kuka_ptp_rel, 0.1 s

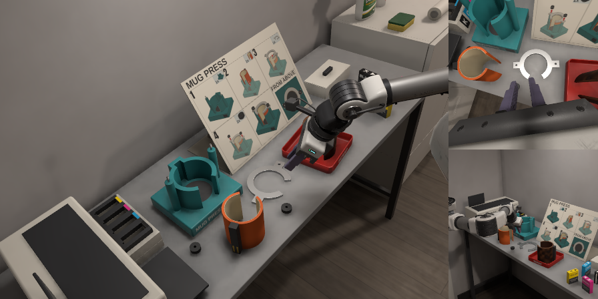R joints 64 100 -91 134 -96 53 23, 658 109 143, 32 40 -86, 78 -63 0, 24. Torso joints 619. Base. Camera 43 439 816, 72 -20 -66, -36 -93 -12

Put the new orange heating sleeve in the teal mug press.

PTP_REL {A1 -1.73, A2 -1.68, A3 0.03, A4 0.25, A5 1.85, A6 -1.01, A7 -5.37}
